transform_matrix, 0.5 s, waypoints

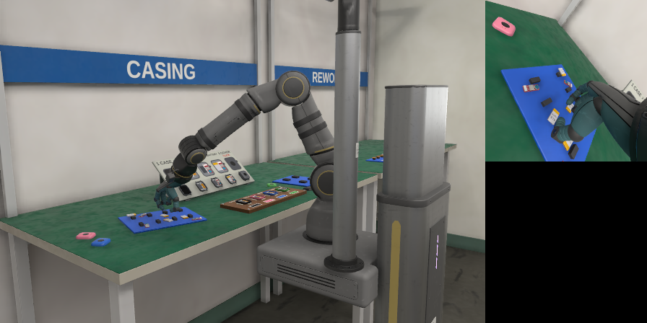R 463 235 33, 0 -1 -100, 100 0 0, 17, tips 14 19 90, 14 61 92, 5 37 62. Base. Camera -472 998 364, 64 -76 -15, -77 -64 -2
matrix: 0.000 1.000 -0.004 0.463 1.000 0.000 -0.008 0.235 -0.008 -0.004 -1.000 0.033; gripper: 0.017; thumb: 0.014 0.019 0.090; index: 0.014 0.061 0.092; middle: 0.005 0.037 0.062
base: 0.000 0.000 0.000

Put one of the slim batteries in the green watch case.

matrix: -0.026 1.000 -0.007 0.462 1.000 0.026 -0.005 0.233 -0.005 -0.007 -1.000 0.007; thumb: 0.014 0.018 0.090; index: 0.014 0.060 0.091
